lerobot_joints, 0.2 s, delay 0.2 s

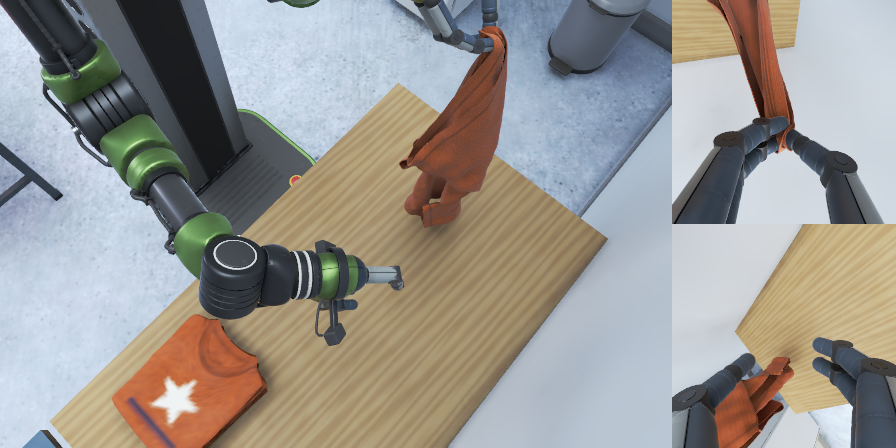R joints 10 16 91 61 -69 117, 669 -173 338, 34 38 -86, -54 -66 -51, 60, tips 0 -39 145, 12 38 147, -12 37 147. L joints -34 25 120 -78 -103 -99, 592 100 583, 71 21 -67, 3 95 33, 0, tips 0 4 145, 12 -4 146, -12 -7 147. Torso joints 816. Base. Camera 749 -345 1102, -23 26 -94, 74 67 1
{"right_j1.pos": 10.1, "right_j2.pos": 16.2, "right_j3.pos": 91.3, "right_j4.pos": 60.9, "right_j5.pos": -69.1, "right_j6.pos": 117.0, "right_grip.pos": 47, "right_thumb_x.pos": 0.0, "right_thumb_y.pos": -39.0, "right_thumb_z.pos": 145.3, "right_index_x.pos": 11.5, "right_index_y.pos": 37.8, "right_index_z.pos": 146.7, "right_middle_x.pos": -11.5, "right_middle_y.pos": 37.5, "right_middle_z.pos": 146.9, "left_j1.pos": -33.9, "left_j2.pos": 24.8, "left_j3.pos": 120.0, "left_j4.pos": -77.8, "left_j5.pos": -103.3, "left_j6.pos": -99.4, "left_grip.pos": 0, "left_thumb_x.pos": 0.0, "left_thumb_y.pos": 4.0, "left_thumb_z.pos": 145.2, "left_index_x.pos": 11.5, "left_index_y.pos": -4.1, "left_index_z.pos": 146.3, "left_middle_x.pos": -11.5, "left_middle_y.pos": -6.6, "left_middle_z.pos": 147.4, "t1.pos": 816.1, "forward.pos": 0.0, "left.pos": 0.0, "turn_left.pos": 0.0}

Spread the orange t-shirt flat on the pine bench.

{"right_j1.pos": 8.9, "right_j2.pos": 17.3, "right_j3.pos": 85.8, "right_j4.pos": 64.9, "right_j5.pos": -66.6, "right_j6.pos": 156.6, "right_grip.pos": 48, "right_thumb_x.pos": 0.0, "right_thumb_y.pos": -39.6, "right_thumb_z.pos": 145.7, "right_index_x.pos": 11.5, "right_index_y.pos": 38.3, "right_index_z.pos": 147.0, "right_middle_x.pos": -11.5, "right_middle_y.pos": 38.3, "right_middle_z.pos": 147.2, "left_j1.pos": -35.2, "left_j2.pos": 24.7, "left_j3.pos": 117.0, "left_j4.pos": -83.7, "left_j5.pos": -107.5, "left_j6.pos": -89.6, "left_grip.pos": 0, "left_thumb_x.pos": 0.0, "left_thumb_y.pos": -28.6, "left_thumb_z.pos": 122.3, "left_index_x.pos": 11.5, "left_index_y.pos": 22.0, "left_index_z.pos": 130.9, "left_middle_x.pos": -11.5, "left_middle_y.pos": 21.8, "left_middle_z.pos": 130.7, "t1.pos": 816.1, "forward.pos": 0.0, "left.pos": -0.1, "turn_left.pos": 0.0}
